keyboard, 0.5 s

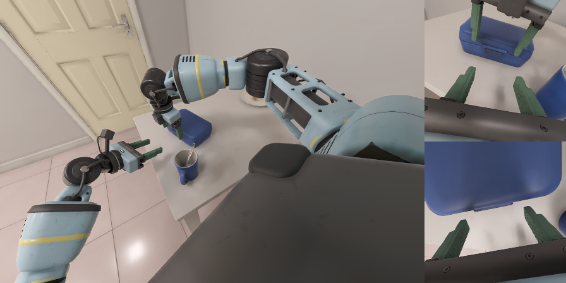R -164 400 431, 2 99 12, 75 7 -65, 88. L -222 400 343, 54 38 75, 82 -1 -58, 62. Camera 479, 0 74 68, 100 0 0

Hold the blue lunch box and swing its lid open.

R> d3 f24 w11 k3 l2
